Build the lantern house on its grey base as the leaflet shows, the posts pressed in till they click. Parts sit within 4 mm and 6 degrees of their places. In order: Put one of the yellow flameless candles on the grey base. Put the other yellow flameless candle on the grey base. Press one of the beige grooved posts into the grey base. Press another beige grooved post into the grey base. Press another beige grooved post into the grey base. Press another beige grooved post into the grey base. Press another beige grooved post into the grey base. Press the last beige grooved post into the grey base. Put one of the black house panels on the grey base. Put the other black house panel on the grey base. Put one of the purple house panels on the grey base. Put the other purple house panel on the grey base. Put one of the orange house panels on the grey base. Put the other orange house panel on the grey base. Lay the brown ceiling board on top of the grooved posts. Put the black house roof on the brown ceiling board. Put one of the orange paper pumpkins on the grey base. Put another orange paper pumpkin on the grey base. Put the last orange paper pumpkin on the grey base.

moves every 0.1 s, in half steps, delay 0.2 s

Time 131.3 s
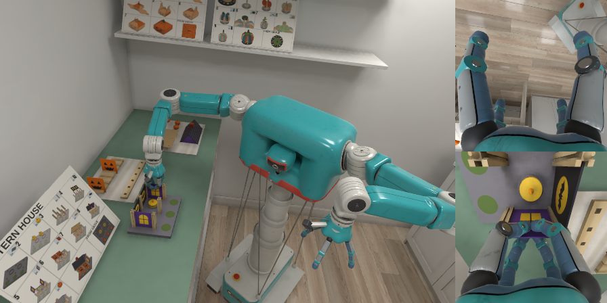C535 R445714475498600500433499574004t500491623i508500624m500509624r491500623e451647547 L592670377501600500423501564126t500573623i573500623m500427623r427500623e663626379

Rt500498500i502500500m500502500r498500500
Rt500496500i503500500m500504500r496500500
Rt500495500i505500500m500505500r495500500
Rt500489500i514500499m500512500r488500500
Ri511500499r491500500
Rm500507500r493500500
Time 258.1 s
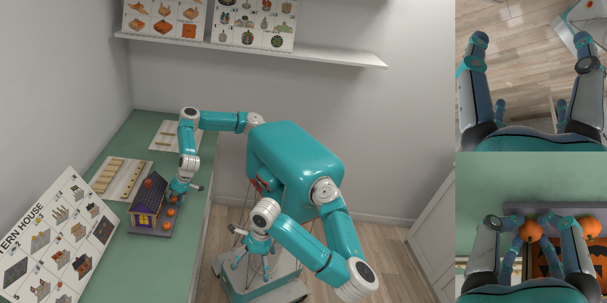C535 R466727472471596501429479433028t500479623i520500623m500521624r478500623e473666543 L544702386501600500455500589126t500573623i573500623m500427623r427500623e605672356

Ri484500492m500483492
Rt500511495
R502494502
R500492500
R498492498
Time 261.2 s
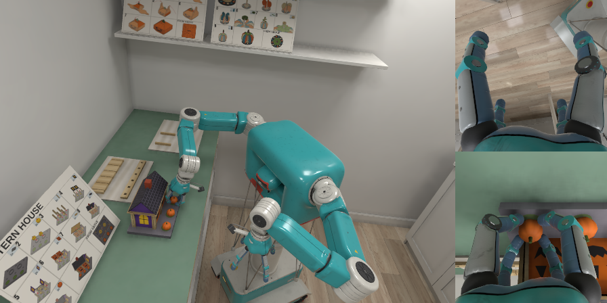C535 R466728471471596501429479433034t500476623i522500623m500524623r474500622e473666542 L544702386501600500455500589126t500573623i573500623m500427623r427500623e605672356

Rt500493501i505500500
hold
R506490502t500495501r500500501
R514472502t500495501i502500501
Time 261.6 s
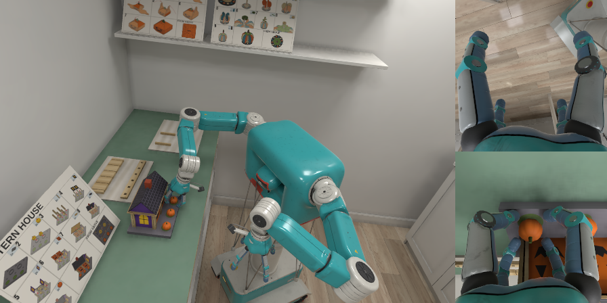C535 R466727471471596501429479433049t500470623i531500623m500532623r468500623e473666542 L544702386501600500455500589126t500573623i573500623m500427623r427500623e605672356

R518450496t500498500i501500500
R516432486t500502500
R509432464i499500500
R504444434
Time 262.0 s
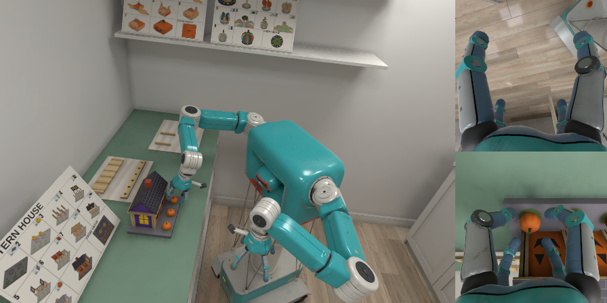C535 R469718470471596501429479433053t500466623i532500623m500532623r468500624e474661541 L544702386501600500455500589126t500573623i573500623m500427623r427500623e605672356

R502452412
R502454406
R502462404
R502480404
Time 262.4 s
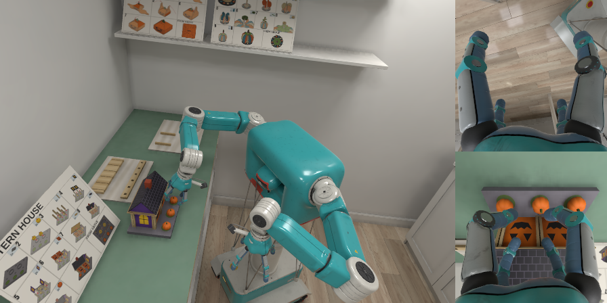C535 R469708453471596502429480433051t500468623i532500623m500532623r468500624e481657525 L544702386501600500455501589126t500573623i573500623m500427623r427500623e605672356

R500514422
R499554454
R500570480
R500556494
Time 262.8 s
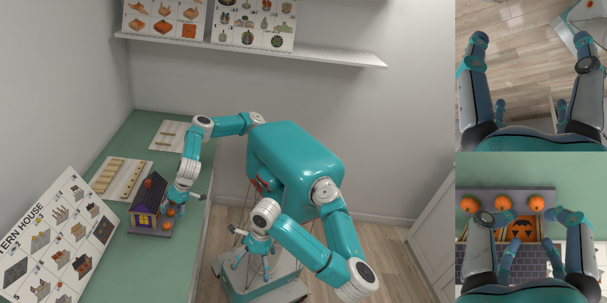C535 R469711437471596502429480433051t500468623i532500623m500532623r468500624e490660508 L544702386501600500455500589126t500573623i573500623m500427623r427500623e605672356

R502532500
R502512502
hold
hold
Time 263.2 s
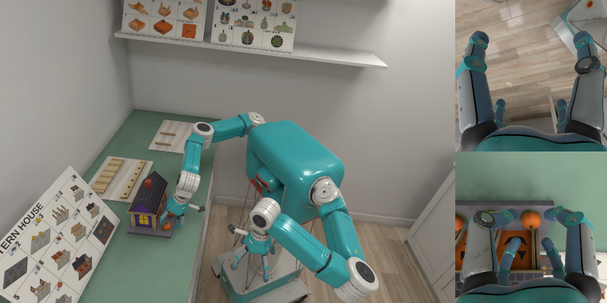C535 R469720436471596501429479433051t500468623i532500623m500532623r468500624e490665508 L544702386501600500455500589126t500573623i573500623m500427623r427500623e605672356

R502498500
R498504500t500506500i494500500m500495500r506500500
R492514500
R488522502t500506500i494500500m500495500r506500500
R486526500t500506500i494500500m500494500r506500500
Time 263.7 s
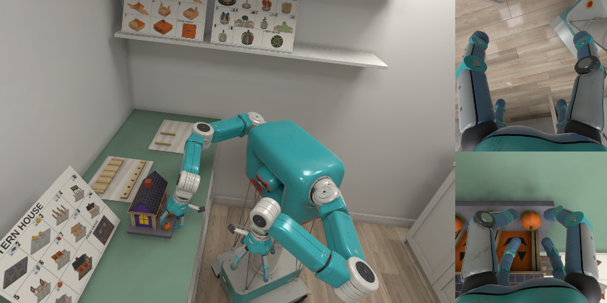C535 R469720436471596501429479433046t500471623i529500624m500530623r471500624e490666507 L544702386501600500455500589126t500573623i573500623m500427623r427500623e605672356

R488522500t500506500i494500500m500495500r506500500
R492516502t500506500i494500500m500494500r506500500
R494510502t500506500i494500500m500494500r506500500
Rt500504500i494500500m500499500r501500500
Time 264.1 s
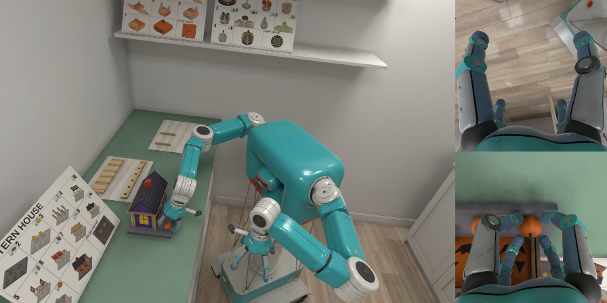C535 R466726436471596501429479433032t500478623i522500624m500524623r477500624e490669507 L544702386501600500455500589126t500573623i573500623m500427623r427500623e605672356

R500504500t500504498i494500497m500494497r507500497
Rt500508496i488500494m500488494r514500494
Rt500512494i483500491m500482492r520500491
Rt500512494
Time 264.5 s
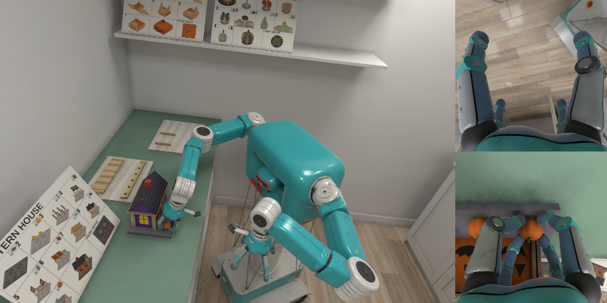C535 R465727436471596501429479433028t500481624i520500624m500522623r478500624e490669507 L544702386501600500455500589126t500573623i573500623m500427623r427500623e605672356

Rr519500491
hold
R500500500
R502498500
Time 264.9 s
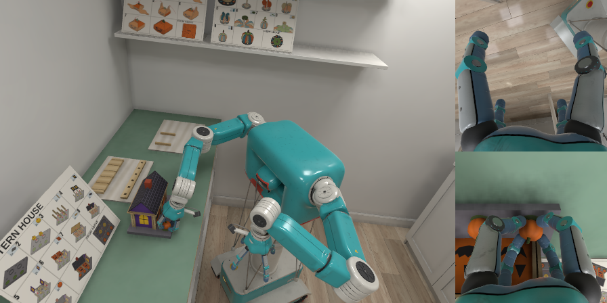C535 R465727436470596501429479433027t500482623i519500623m500522623r479500623e490669507 L544702386501600500455500589126t500573623i573500623m500427623r427500623e605672356

R500496500
R496496502
R494498502
R496500502t500507496i490500495m499488495r514500494
Rm499488495
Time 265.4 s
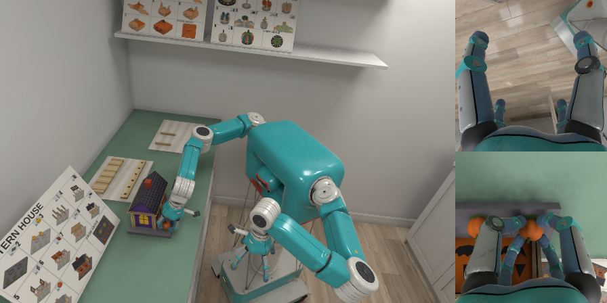C535 R464727436471596501429479433027t500482623i519500623m500521623r479500623e490669507 L544702386501600500455500589126t500573623i573500623m500427623r427500623e605672356

R500502502t500509496i488500494m499487494r515500493
Rt500510496i486500494m499485494r517500492
R502502500t500511495i485500493m499483493r519500491
Rm499483493
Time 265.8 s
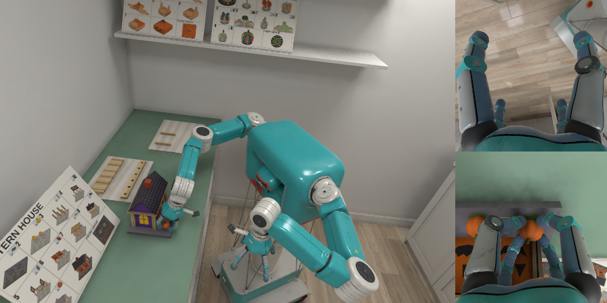C535 R464727436471596501429479433027t500481623i519500622m500522623r479500623e490669507 L544702386501600500455500589126t500573623i573500623m500427623r427500623e605672356

Rm499483493
Rm499484492
R500500502m499484492
R500492500m499484493
R502490500502500504500m498484493
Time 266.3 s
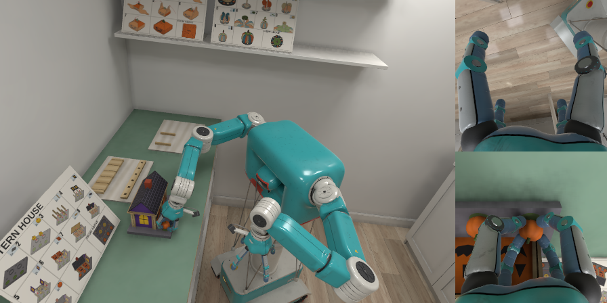C535 R464727436470596501429479433027t500481623i519500622m500521623r479500623e490669507 L544702386501600500455500589126t500573623i573500623m500427623r427500623e605672356

R504490500508500512500t500509496i487500495m498486495r516500493
R504494500514500518500t500507497i490500496m498489496r514500494
R504498500517500522500m498488496
R504500500517500522500m498488495
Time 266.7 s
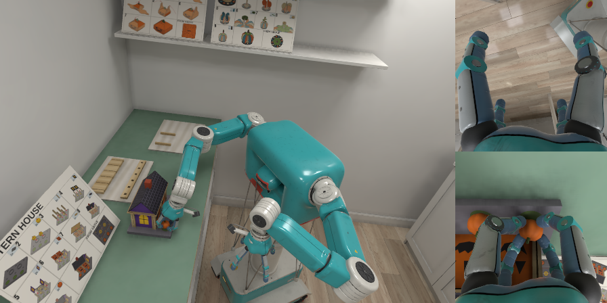C535 R464726436465594505430478432027t500481623i519500623m500522623r479500623e493668504 L544702386501600500455500589126t500573623i573500623m500427623r427500623e605672356

R504500502514500520500m498488495
R504500500510500514500m498488495
R502502500m498488495
R500504500502500502500m498488495
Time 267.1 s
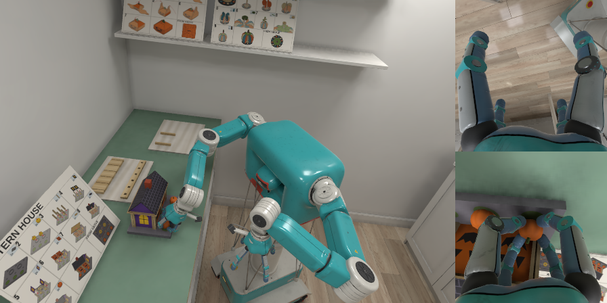C535 R464726436452586515434476429027t500481623i519500623m500522623r479500623e498669499 L544702386501600500455500589126t500573623i573500623m500427623r427500623e605672356

R502504502m498488495
Rm498488495
R502500502m498488495
Rm498488495
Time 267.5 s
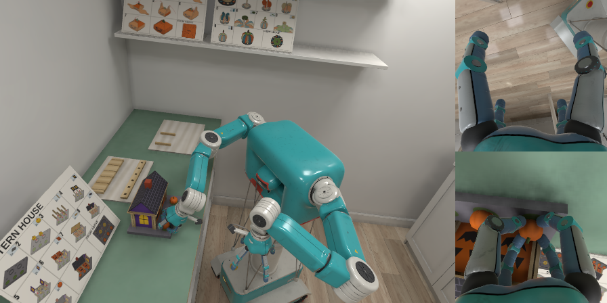C535 R464727436451585517434476429027t500481623i519500623m500522623r479500623e498669499 L544702386501600500455500589126t500573623i573500623m500427623r427500623e605672356

Rt500508497m498487495
Rt500509496i488500495m498485494r516500493
Rt500505498i494500498m499492497r508500497
R502498500t500500499i500500501m500500501r500500501
Rt500498500i502500500m500502500r498500500
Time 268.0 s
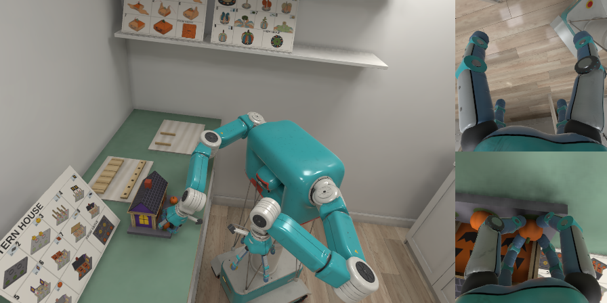C535 R464727436451585516434476429027t500481623i519500622m500522623r479500623e498669499 L544702386501600500455500589126t500573623i573500623m500427623r427500623e605672356

R502498500t500497500i503500500m500503500r498500500
R502496500t500496500i505500500m500503499r497500499
R502494500t500492500i510500501m500507500r493500499
R506486500t500491500i514500501m500507500r492500499
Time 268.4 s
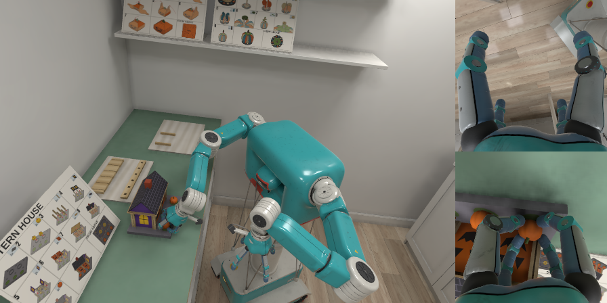C535 R464727436451585517434476429032t500478623i519500622m500524623r476500624e498669499 L544702386501600500455500589126t500573623i573500623m500427623r427500623e605672356

R510476498i514500501
R516462498i509500500
R524448495498500498500i502500500
R528442501496500490500t500499500i498500500
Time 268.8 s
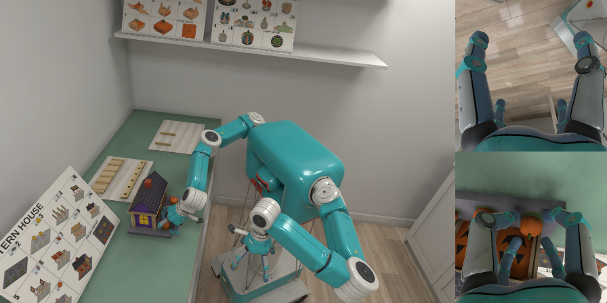C535 R466724436451585517434476429048t500469623i533500623m500531623r469500623e499667499 L544702386501600500455500589126t500573623i573500623m500427623r427500623e605672356

R528444511494500480500
R526450519491500472500
R527454521489500470500
R527456521491500470500
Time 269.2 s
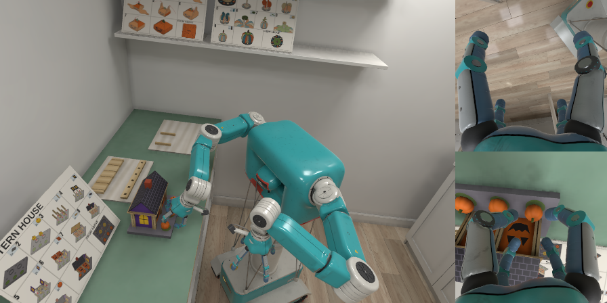C535 R471713437460590513432480429050t500468623i532500623m500531623r468500623e495660503 L544702386501600500455500589126t500573623i573500623m500427623r427500623e605672356

R527456521491500468500
R526456519489500468500
R527456521489500470500
R522462519491500474500
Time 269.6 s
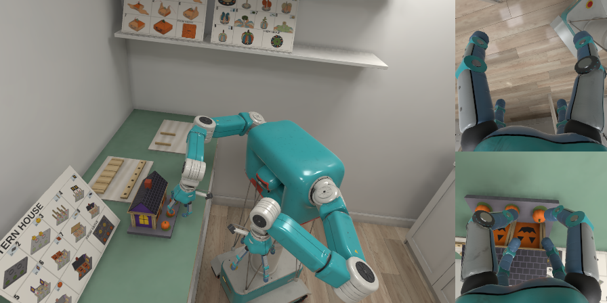C535 R477704441481598506429491430050t500468623i532500623m500531623r468500623e489656511 L544702386501600500455500589126t500573623i573500623m500427623r427500623e605672356

R518470514494500480500
R512480510496500486500
hold
R502496502
